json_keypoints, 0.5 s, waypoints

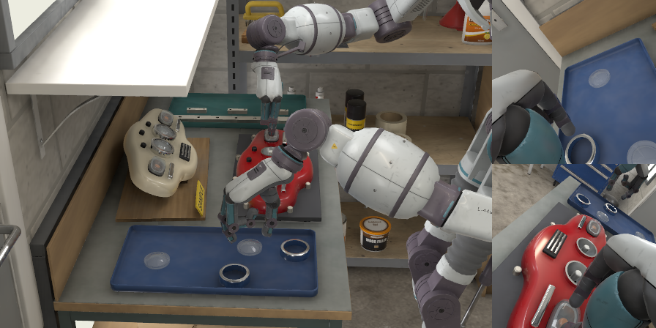R 496 -167 86, 0 0 -100, 0 100 0, 9, tips 21 38 152, 23 81 155, 9 54 93. L 526 365 100, -1 1 -100, -94 -34 1, 33, tips 21 -21 153, 22 -94 155, 8 -54 93. Base. Camera 452 1592 925, 6 -88 -48, -100 -6 -1
{"right": {"points": [495.8, -167.7, 205.7, 496.2, -182.2, 85.7, 496.3, -152.8, 85.8], "thumb": [21.5, 37.9, 152.5], "index": [23.2, 80.9, 154.7], "middle": [8.5, 54.4, 92.6]}, "left": {"points": [526.7, 363.7, 220.2, 500.8, 355.8, 100.4, 550.4, 373.7, 100.1], "thumb": [21.3, -21.4, 153.0], "index": [21.8, -94.4, 154.5], "middle": [8.5, -54.4, 92.7]}, "base": [0.0, 0.0, 0.000]}

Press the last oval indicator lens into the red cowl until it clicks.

{"right": {"points": [496.8, -167.9, 182.4, 496.1, -186.2, 62.5, 496.5, -150.1, 62.4], "thumb": [20.7, 30.6, 154.4], "index": [23.1, 80.6, 154.7], "middle": [8.7, 54.3, 92.4]}, "left": {"points": [527.0, 363.2, 220.3, 501.2, 355.6, 100.5, 550.8, 373.0, 100.2], "thumb": [21.3, -22.2, 152.9], "index": [21.8, -94.5, 154.5], "middle": [8.7, -54.6, 91.9]}, "base": [0.0, -0.2, 0.000]}
